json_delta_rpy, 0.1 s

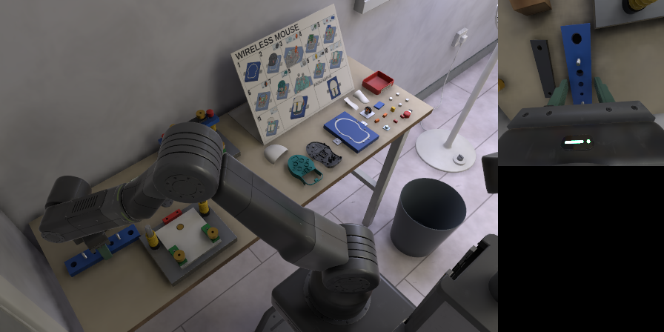R 509 407 24, 0 -1 -100, -100 5 0, 51. Base. Camera -125 396 945, 51 -38 -77, -62 -79 -2

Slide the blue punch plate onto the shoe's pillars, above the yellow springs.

{"arm": {"position": {"x": -1.0, "y": -0.1, "z": -1.7}}}
